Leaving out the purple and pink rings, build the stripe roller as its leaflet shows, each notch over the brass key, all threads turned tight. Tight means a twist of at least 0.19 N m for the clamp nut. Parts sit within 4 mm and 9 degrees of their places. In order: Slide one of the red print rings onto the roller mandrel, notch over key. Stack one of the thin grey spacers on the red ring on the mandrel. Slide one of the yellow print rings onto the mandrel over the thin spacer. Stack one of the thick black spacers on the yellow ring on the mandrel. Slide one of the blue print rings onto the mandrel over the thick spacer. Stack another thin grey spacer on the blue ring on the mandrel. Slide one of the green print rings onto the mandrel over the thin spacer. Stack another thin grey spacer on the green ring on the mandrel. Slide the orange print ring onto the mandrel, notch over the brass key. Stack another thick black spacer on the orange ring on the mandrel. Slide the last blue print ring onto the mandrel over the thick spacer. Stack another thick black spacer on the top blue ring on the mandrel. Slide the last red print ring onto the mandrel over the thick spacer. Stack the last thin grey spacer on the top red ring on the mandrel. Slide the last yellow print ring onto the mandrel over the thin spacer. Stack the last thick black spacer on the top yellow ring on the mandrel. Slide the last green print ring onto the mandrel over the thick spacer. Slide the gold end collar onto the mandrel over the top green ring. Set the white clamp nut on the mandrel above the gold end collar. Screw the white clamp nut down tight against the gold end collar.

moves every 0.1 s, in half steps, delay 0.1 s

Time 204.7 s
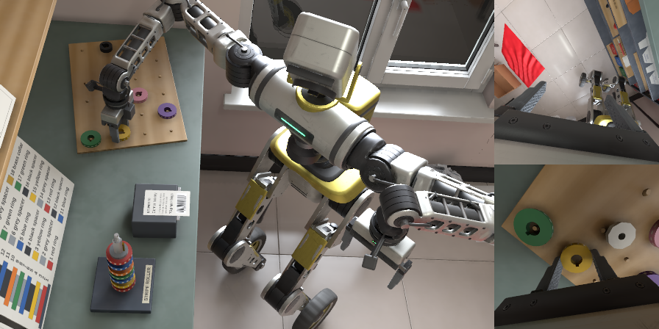C551 R438827531500600501529499596055e474753590 L585761397500600500428500569110e652731406

R500500500500500500490
R500500500500500500490
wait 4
R501476497
R501450491
R504432468500496500500
R508428442499494498500
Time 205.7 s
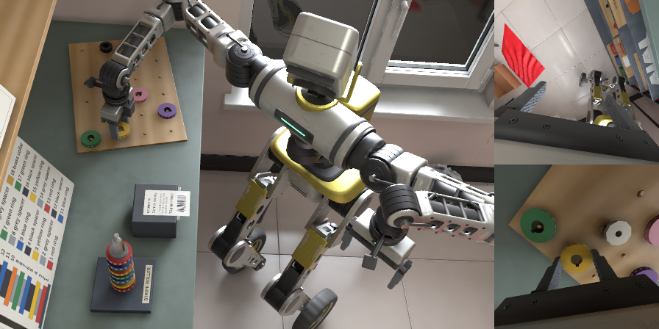C551 R438821530500600500529500596055e475753591 L585761397500600500428500569110e652731406

R512434421499492498500
R513444409500490500500
R515450404500490500500
R515454402500490500500e443488424
